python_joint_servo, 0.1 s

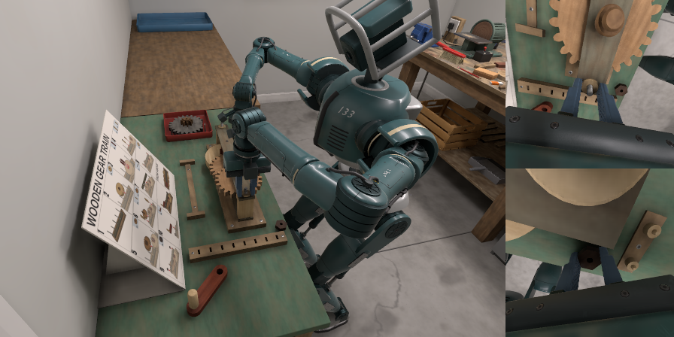R joints 103 67 -109 133 -91 81 -145, 327 -248 14, -1 0 -100, 50 -86 0, 29. L joints 107 38 -95 110 -75 91 -19, 409 126 122, 0 0 -100, -100 1 0, 25. Torso joints 310. Base. Camera 569 712 694, -22 -74 -63, -97 25 4
right.servo_j([1.790, 1.176, -1.907, 2.321, -1.596, 1.420, -2.538])
right.gripper.move(0.029)
left.servo_j([1.876, 0.666, -1.655, 1.921, -1.312, 1.583, -0.329])
left.gripper.move(0.025)
torso.move(0.310)
base.move(0.000, 0.000, 0.000)

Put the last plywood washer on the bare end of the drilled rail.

right.gripper.move(0.018)
left.servo_j([1.871, 0.668, -1.658, 1.925, -1.318, 1.578, -0.327])
left.gripper.move(0.014)
